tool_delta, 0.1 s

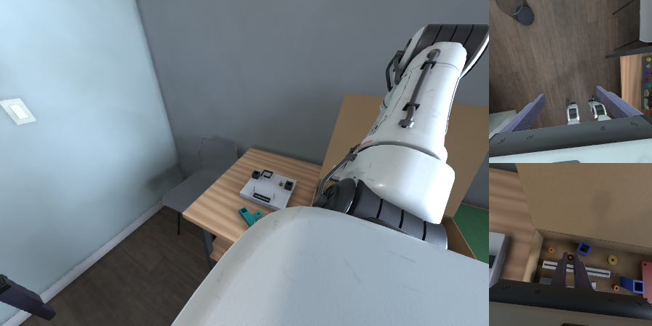R 422 518 521, 20 91 36, 88 -1 -47, 15. L -402 399 33, 0 100 0, 50 0 87, 128. Base. Head -60 34. Camera 591, 0 57 82, 100 0 0

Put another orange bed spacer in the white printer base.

R510474472504498491492 B500500500 E501500
